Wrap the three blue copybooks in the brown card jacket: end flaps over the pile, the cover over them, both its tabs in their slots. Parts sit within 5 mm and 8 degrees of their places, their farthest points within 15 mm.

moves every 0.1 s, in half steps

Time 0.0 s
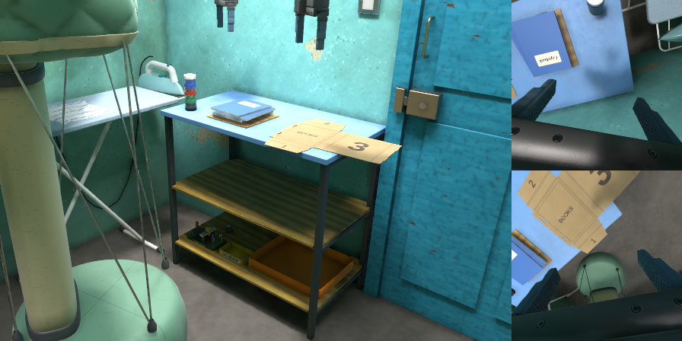C524 R538556591500600500539500408110e551495466 L471562709500600500461500592110e350517743

R498498498 L498496498
B501497501
B503489503
B507479505
B511469508
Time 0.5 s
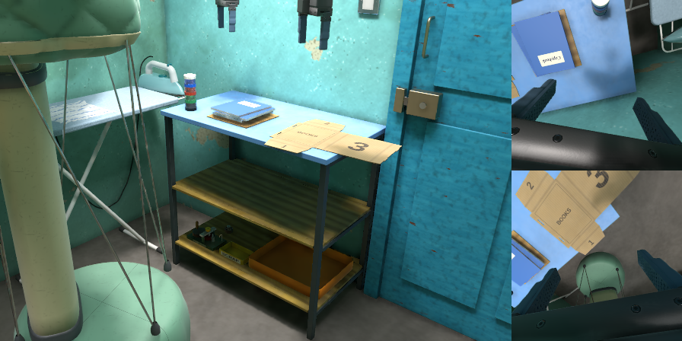C524 R540556590500600499540499408110e554495463 L472562706500600499460501592110e352517739

B514459511
B516450513
B518445514
B520441515
B521437516
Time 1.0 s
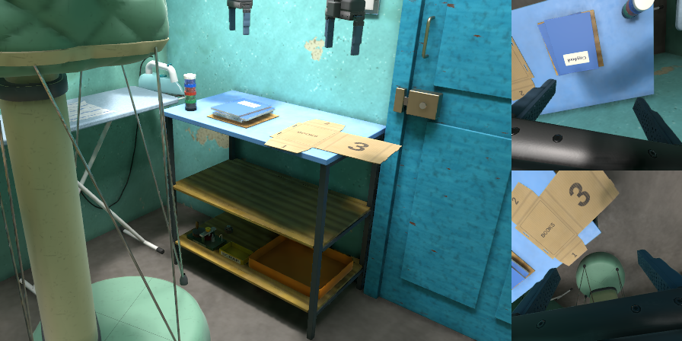C524 R560556574500600500545500411110e577495451 L486562687500600500455500589110e362517717

B522435517
B521438516
B521439515
B519444514
B516451512
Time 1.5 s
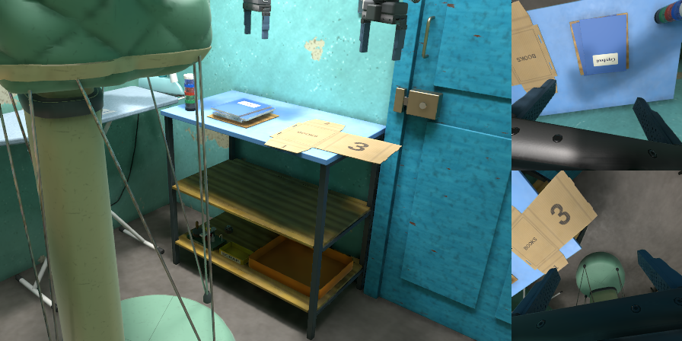C524 R581556560500600500550500413110e607495438 L501562668500600500450500586110e375516690

B513460510
B510469508
B507480505
B503490502
hold
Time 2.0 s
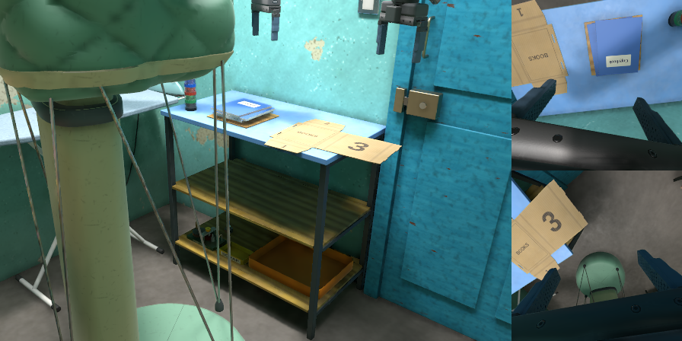C524 R590556554500600500552500415110e620495433 L507562661500600500448500585110e381516678

hold
hold
hold
hold
hold
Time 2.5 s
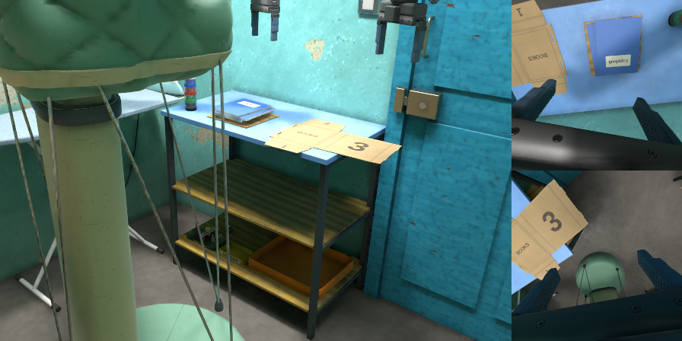C524 R589556555500600500552500414110e619495432 L507562661500600500448500585110e382517678

hold
hold
R485506513500506500500 L492504502500492500500
R471516529500512500500 L486514505500484500500
R454526546500518502500 L480524511500474500500
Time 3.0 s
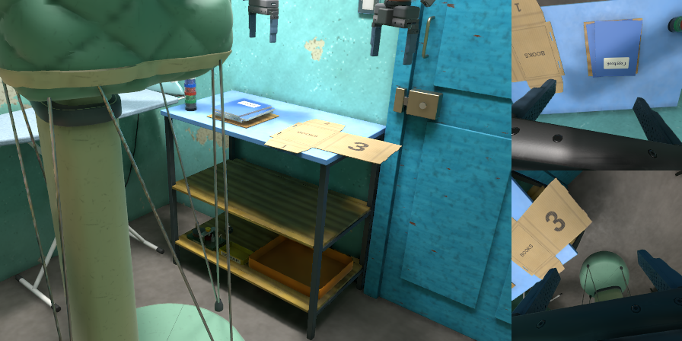C524 R585559559500600500547500412110e620497437 L505564662500600499441500581110e380516678

R446532558500522502500 L475528515498468500500
R441536564502524500500 L473530517498464500500
R439538564502524500494 L471532517498464500494
R435538566502524502500 L471532515500464500500
R439536564500524502500 L473530515500464500500
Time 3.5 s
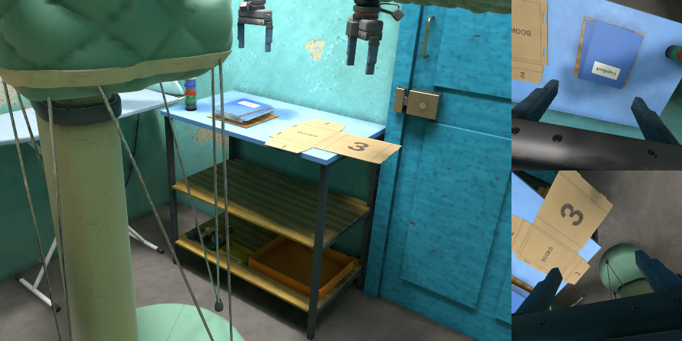C524 R569569577498600500526501403104e619507458 L498574667500600498418501557104e373510677

R437538566500526502500 L473532515500462500500
R439538566502526500500 L471532517498462500500
R437538566502524500500 L471532517498464500500
R437538566502524502500 L471532517498464498500
R437538564502524502500 L471532517500464500500
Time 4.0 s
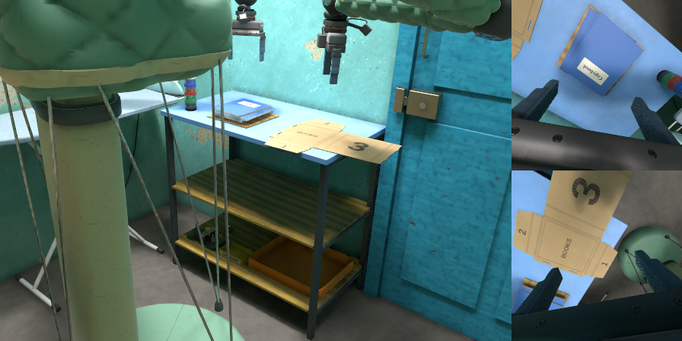C524 R553580596497600501503501400104e612518481 L490584673501600496404502526104e366503676

R439536564502524502492 L473530517500464500492
R437538568500524502500 L473532515500464500500
R437536568500526500500 L471532517498464500500
R437536568502526500500 L471534517498462500500
R439536566502524502492 L471532517500462500492
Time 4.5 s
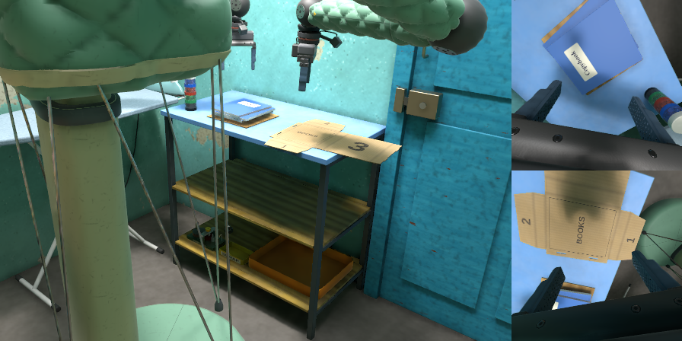C524 R536591614496600501479500402088e602529502 L483593678502600496400502492088e363497675

R439536564502524502500 L471530515500464500500
R437536564502524500500 L473530515498464500500
R439536566502524500500 L473532517498464500500
R437538568502526502500 L471532519500464500500
R439538566502526502500 L471532517500464500500
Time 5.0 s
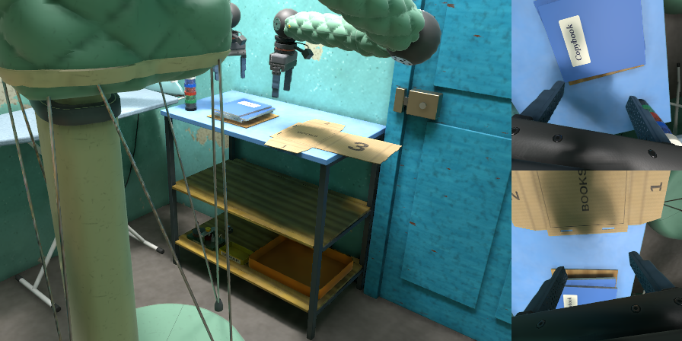C524 R520602633495600503457500410088e587538520 L476603683503600495409501459088e361493675

R440536562502524500500 L473530515500464500500
R444534558502522500500 L478530511500466500500
R452534550502520502500 L484528509500468500500
R469536533502516502500 L492534504498468500500
R481538517500514500500 L498538498498466500500
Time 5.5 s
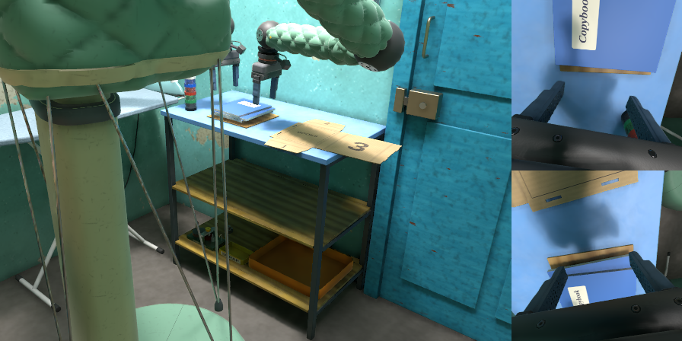C524 R508613646494600504441500419088e572545532 L472613686505600495426500432088e360494674

R492534508500512500500 L502536494500470500500
R494526504502508500500 L504526494500476500500
R496516500e480518505 L504514494500486498500
L500502496
hold
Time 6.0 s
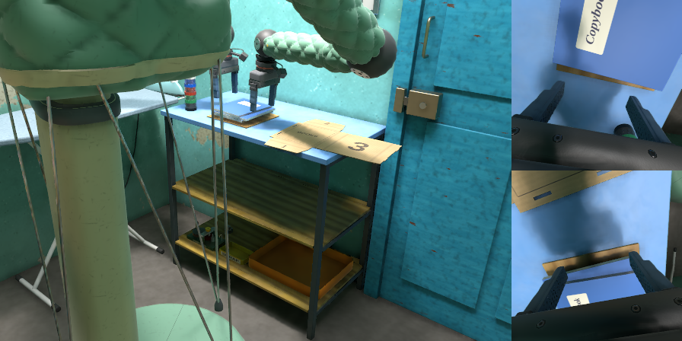C524 R507618647494600504437500422088e568549533 L473618685506600496437500422088e360501673

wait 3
R500496496 L500494498
R500494494 L500492496
hold
hold
R498496498
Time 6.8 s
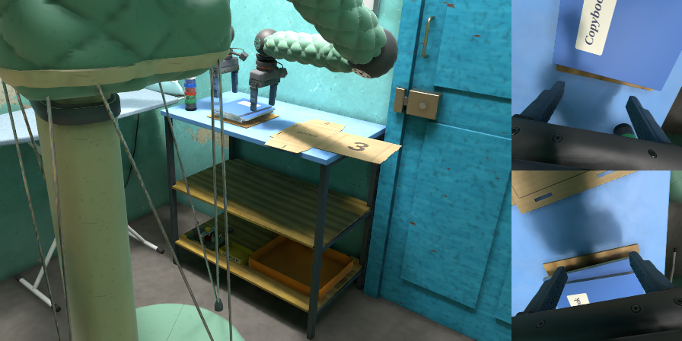C524 R507618647495600504437500422088e568549532 L473618685506600496437500422088e360501673

hold
R498500498 L498502498
R498512500 L500512496500498502500
R498526500 L502524496
R496540502 L502540496
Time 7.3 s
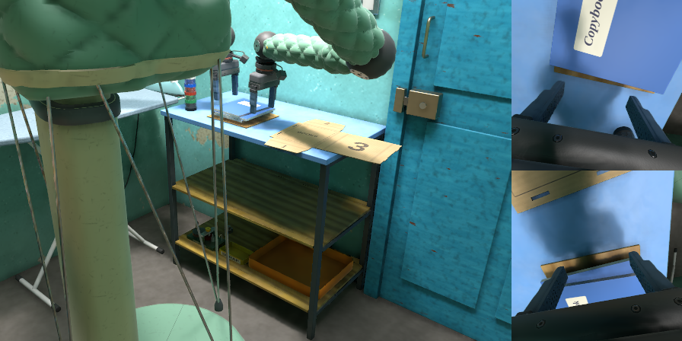C524 R506621647495600504437500422088e567550533 L473621685505600495437500422088e360505672

R494548502 L502546496
R492544502 L504542492
R492532504 L506530492
R488512506 L510514488
R486500507 L513500486
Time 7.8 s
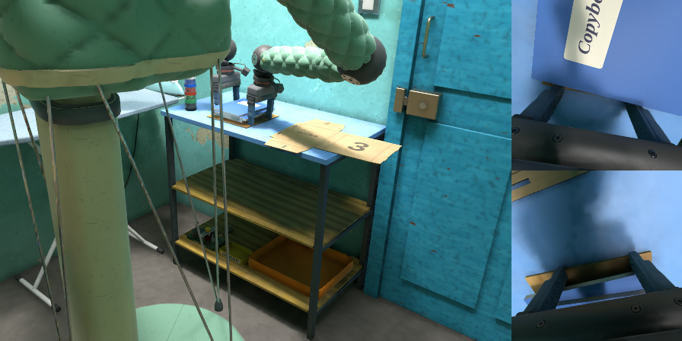C524 R505631649494600504437500422088e563553534 L475631684505600495437500422088e361516669

R486498509 L513498486
R488498508502502502500 L510498488500500498500
R490498506504502504500 L508498490498500496500
R492498504508500508500 L506498492492500492500
R492496502513500517500 L506496492487498483500
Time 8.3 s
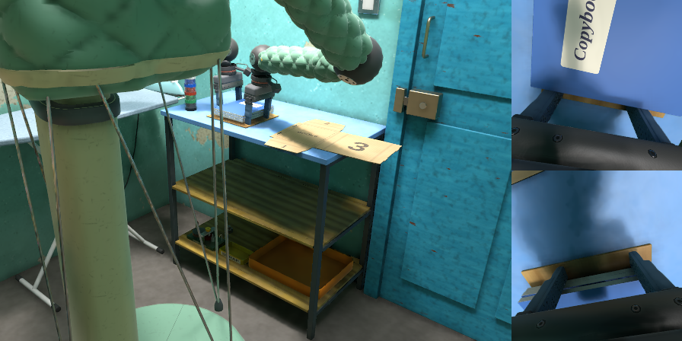C524 R502631651492599506437500422088e561554534 L477631682508599493437500422088e362517669

R492492502521500525500 L506492490481498475500
R490484502523500529500 L504484490477500473500
R492472502521500527500 L506472490479500473500
R496460500517500519500 L508460490487498479500
R506460490512500512500 L517462483490498488500
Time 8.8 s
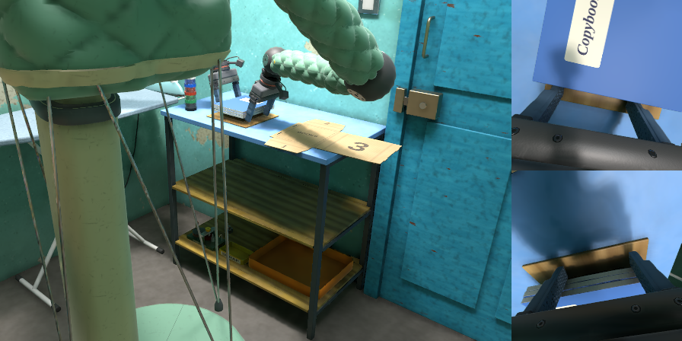C524 R502626651472593522437500422088e567560522 L478627681528593478438500422088e358507670

R527476475506498506500e517506473 L535476467
R548490460 L554490452498498498500
R564496448502496500500 L568496441500496498500
R572496443 L575496433500496498500
R572496439502496500500 L577496431500496500500
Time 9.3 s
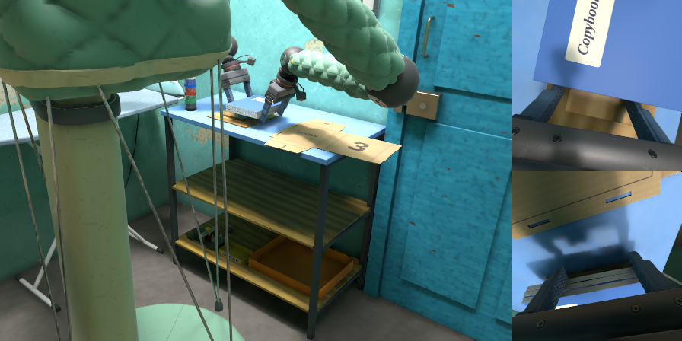C524 R516624640470592524439500421088e577560509 L491625670530592477439500421088e361519668

R574496439 L579496431498496500500
R572498441500498502500 L577496433498496498500
R572500441500496502500 L577500431
R570502441502496500500 L577502433498496498500
R572502441 L579502431
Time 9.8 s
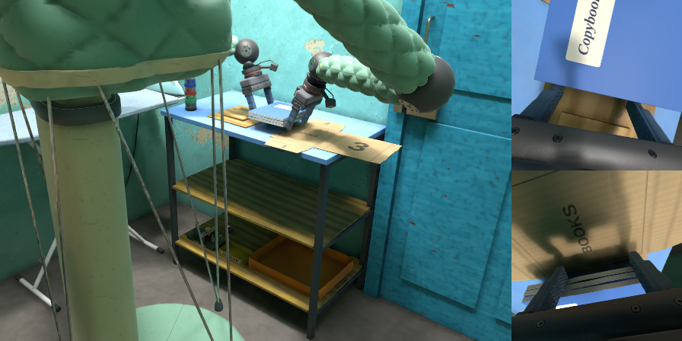C524 R536625624469592522441500419088e589557491 L511626653531592478442500419089e372541663

R570504441502496500500 L577504431500496498500
R568504443 L575504435e567574477
R558504450502498502500 L564502442498498498500e563560480
R548502460502498502500 L554500452498498498500e555550482
R531500473 L537500465498498500500
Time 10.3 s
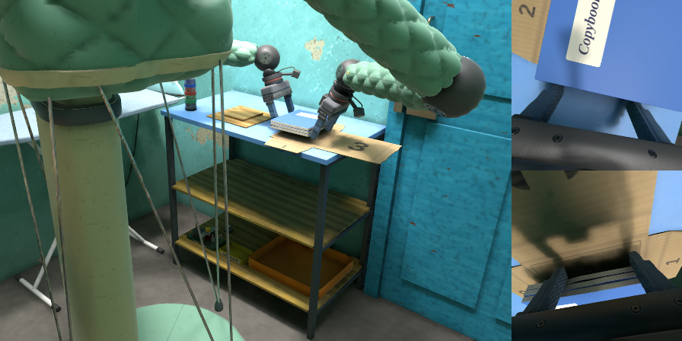C524 R554627610468592522443500418088e595554475 L528628638532593479444500417089e385557658

R517496485 L525498477
R504496494
L504496492498498498500
hold
hold
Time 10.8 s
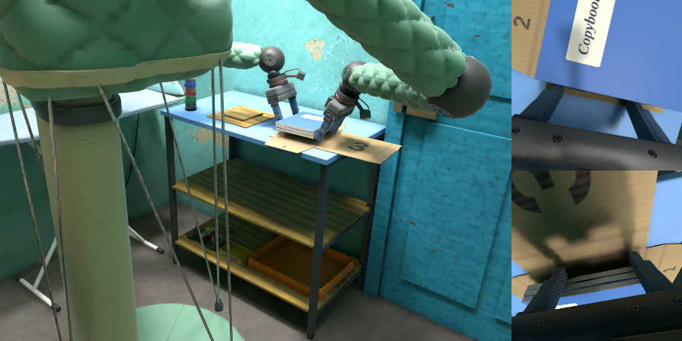C524 R557628607468592522443500418088e596554473 L530628636532592479444500417088e388560656

R496500500496498492500 L502500494504498506500
R496506498491498484500 L500506492509498514500
R494510496485498479500 L500510494515500523500
R494510498483500475500 L500510494517500525500
R496506498485498475500 L502506496515498525500
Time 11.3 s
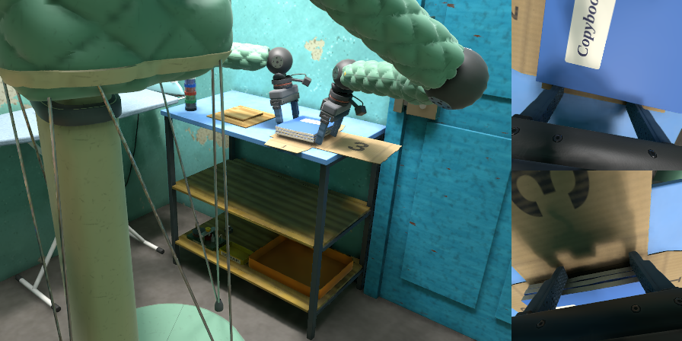C524 R557631606483598511443499418088e597550480 L530631636517598489444500417088e396562657

R496500500487498479500 L502500496513498521500
R496496500492498488500 L502496496508498512500
R496496498 L500496498
R498494496500498500500 L498496498500498500500
R500494496500500500500 L496496500502498500500
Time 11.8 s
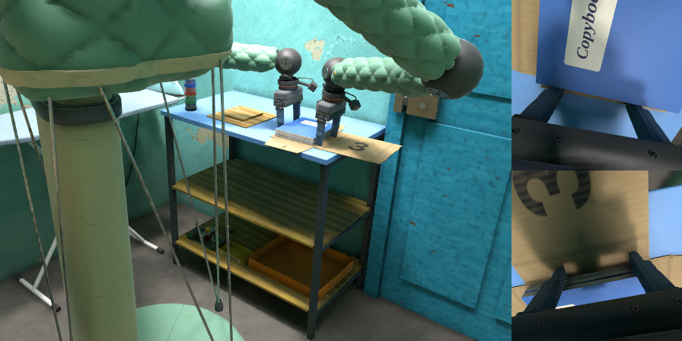C524 R557631606494600504443500418088e597548486 L529631636506600496444500417088e402564657

R504494494 L492496502
R508496492 L490496504
hold
hold
L498496500
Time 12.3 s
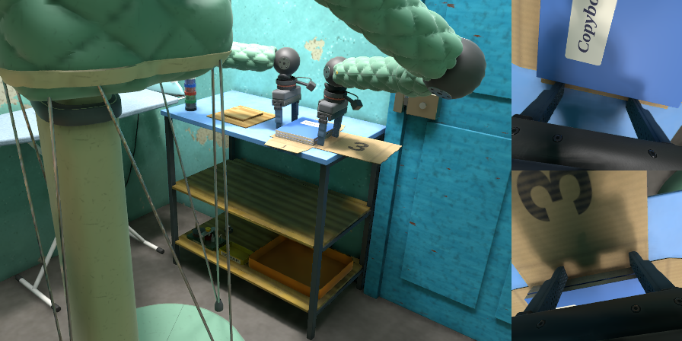C524 R559631605494600504443500418088e597547485 L528631637506600497444500417088e401563657

hold
hold
hold
R494484490500498498493 L504484506500500502494
R487472479498498496478 L511470514502500504481
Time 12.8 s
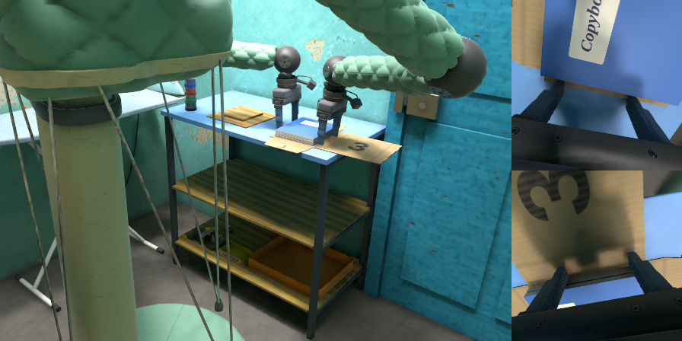C524 R558629604495600504444500417074e598547485 L529629638505600496444500417085e401563657

R471458467498502494500e504496490 L527456529502502504500
R452454458498504494493 L542452540502506506489
R429468461500508494500 L560466544500508506500e577496515
R409486466502512494491 L574484545498512506491
R397498466502512494500 L580494547498514506500
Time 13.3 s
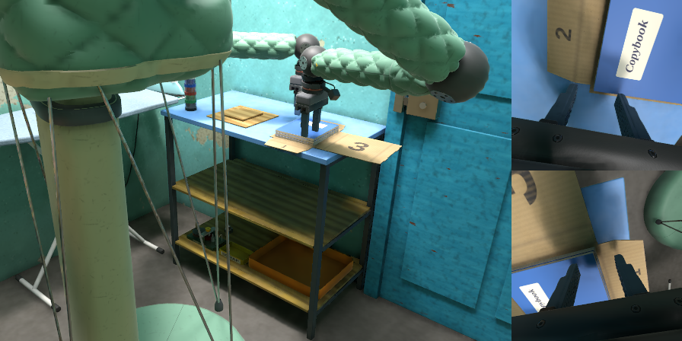C524 R543622596500600504439503421050e598548482 L541622648500600496439497421054e416561661

R403500468502512494500 L576498543498512506500
R425516475502510496500 L561514532498510504500
R445532480502508496500 L545530522500508502500
R470538489 L522538511
R490534496 L506534502
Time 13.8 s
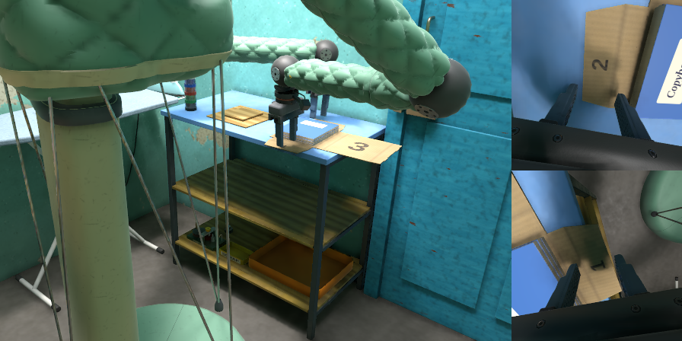C524 R525629591505600506433507426050e591557483 L556629657496600495433493426054e432564659

R500526498 L498528498
R500518498 L498518498
R500508498
L498504498
hold
hold
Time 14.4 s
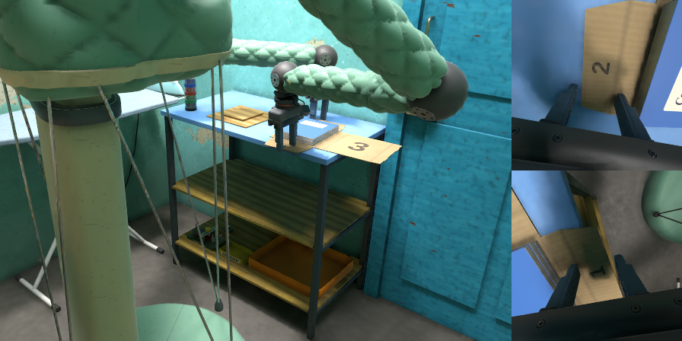C524 R525632591505600506433508426050e590558483 L556632656496600496433494426053e432565658

R502500500 L496502494
R504500504 L492500490
R506498506 L492500490e504498500
R506498504500500502500 L492500490
R504496502502500504500 L494498490494500498500
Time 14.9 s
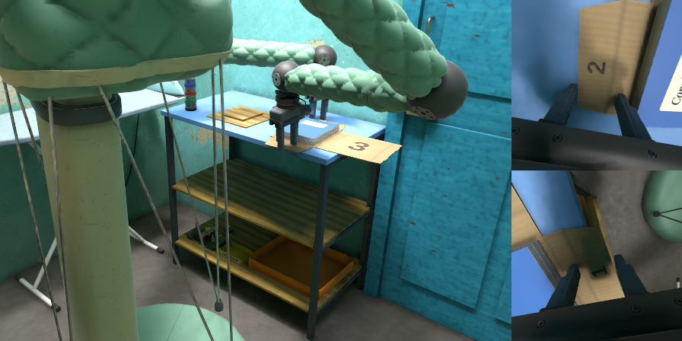C524 R526632592504600505433507426049e590558484 L555632656497600496433495426055e431564658

R502494500506500508500 L494496490492500494500
R500492498511500514500 L494496492489500486500
R500492500517500523500 L496494492483500479500
R500492500521500529500 L496494492479500473500
R502492502521498529500 L498492492479498473500
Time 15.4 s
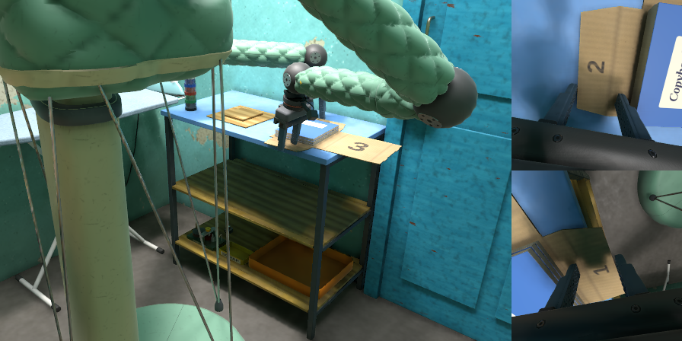C524 R526631592488598516433504426051e592559473 L555631655512598484433497426055e422566657

R502490504517488519500 L498490492483488481500
R502486506514478507500 L498488490486478493500
R502482510510476500500 L498484488490476500500
R504478510508480498500 L500478488492480502500
R504472510 L497474486496490502500
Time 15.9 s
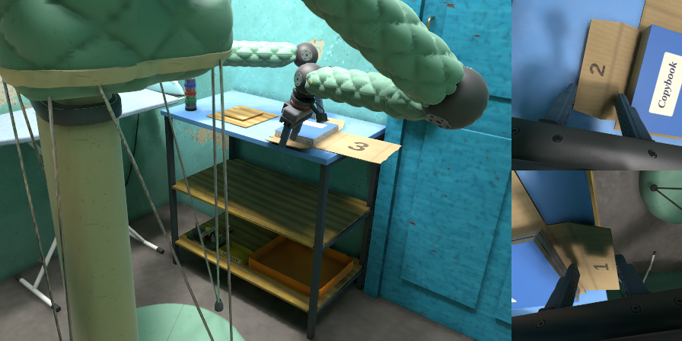C524 R526628593477595523445507416052e594557469 L555628654523595477446493416055e416568655

R508468510504496498500 L493470484
R509464514 L491470482e502492508
R511464516 L489470480
R511470518 L489472478
R509476516 L489478480
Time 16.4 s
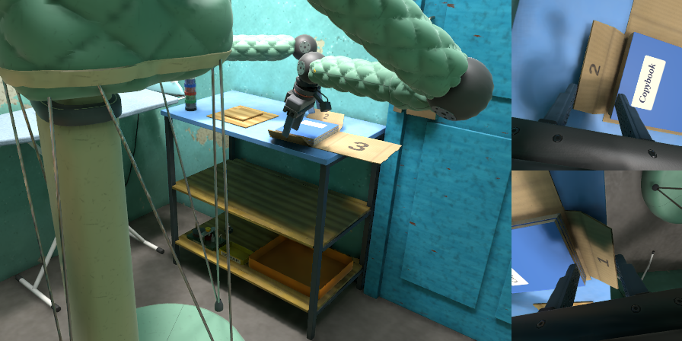C524 R528621596477594523447508416052e596554471 L553621651523595477447493416055e414565657

R508482510 L493486484
L496494490
R500496502
hold
R500496502 L496496492
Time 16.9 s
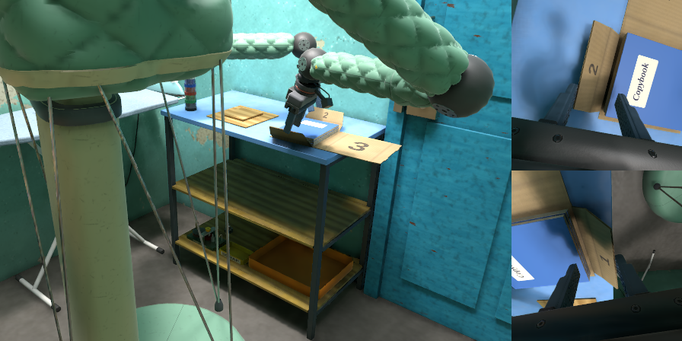C524 R529619598477594523447508416051e597553472 L553620650523595477447493416055e413565658

R508490508 L493490486498500500500
R513484517500502500500 L485484479498500498500
R521482525 L479480471496502496500
R525482531502502502500 L475480467494502492500
R527486535506502504500 L473484463490500490500
